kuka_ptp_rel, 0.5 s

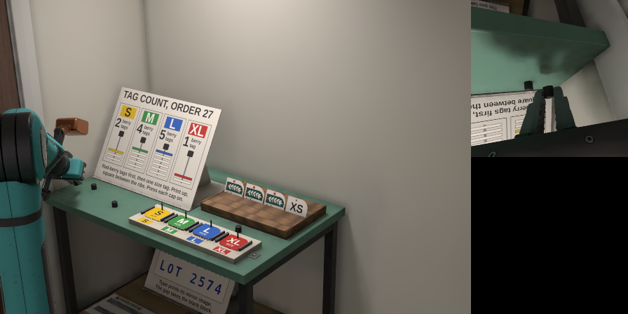R joints -60 -6 122 -45 22 56, 444 542 43, 59 49 -64, -64 77 0, 14. Camera -355 -1072 786, 60 71 -37, 76 -65 -2

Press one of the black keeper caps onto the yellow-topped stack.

PTP_REL {A1 6.29, A2 -6.03, A3 3.51, A4 -3.89, A5 6.93, A6 7.63}
GRIP(6.3)
